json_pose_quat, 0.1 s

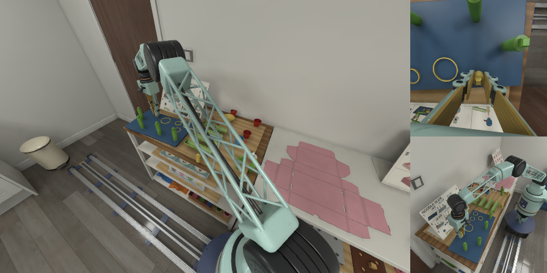R 1054 232 76, 0 -1 -100, 84 55 0, 26. Base. Head -20 43. Camera 57 182 666, 69 -25 -68, -34 -94 0
{"arm": {"position": [1.054, 0.232, 0.076], "rotation": [0.001, 0.474, 0.880, -0.002], "gripper": 0.026}, "base": [0.000, 0.000, 0.000], "head": [-0.348, 0.752]}

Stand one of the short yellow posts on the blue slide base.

{"arm": {"position": [1.054, 0.232, 0.067], "rotation": [0.001, 0.474, 0.880, -0.003], "gripper": 0.021}}
